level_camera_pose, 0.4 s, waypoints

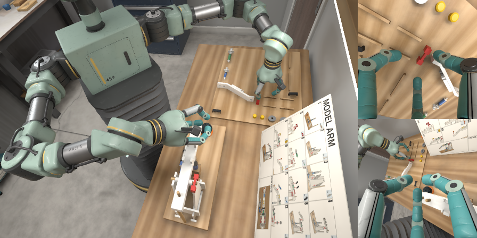R 2 493 334, 70 55 46, -36 82 -44, 20, tips 0 -18 146, 15 9 147, -16 9 147. L 275 725 632, 0 100 0, -73 0 -69, 60, tips 0 38 147, 33 -19 147, -33 -19 146. Base. Camera 799, -11 81 58, 99 13 0
R501623333570555546464582456020t500500500i500500500m500500500 L569681408500600500427500431060t500500500i500500500m500500500 B500500500

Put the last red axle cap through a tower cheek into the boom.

R501623333570555546464582456019t500501500 L569692408500600499427500431061
